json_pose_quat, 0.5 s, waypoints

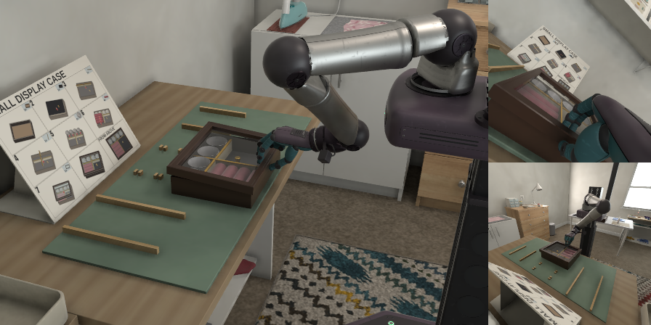R 444 -4 870, 56 -1 -83, 83 2 56, 17, tips 15 30 124, 23 62 126, 7 62 126, -10 43 56, -22 41 51. Base. Camera 55 1248 1599, 30 -82 -49, -94 -34 0
{"arm": {"position": [0.444, -0.004, 0.870], "rotation": [0.212, 0.672, 0.681, 0.200], "gripper": 0.017, "thumb": [0.015, 0.030, 0.124], "index": [0.023, 0.062, 0.126], "middle": [0.007, 0.062, 0.126], "ring": [-0.010, 0.043, 0.056], "little": [-0.022, 0.041, 0.051]}, "base": [0.000, 0.000, 0.000]}

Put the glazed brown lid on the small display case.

{"arm": {"position": [0.446, -0.004, 0.870], "rotation": [0.182, 0.681, 0.687, 0.178], "gripper": 0.002, "thumb": [0.018, 0.054, 0.115], "index": [0.021, 0.048, 0.121], "middle": [0.006, 0.048, 0.119]}}
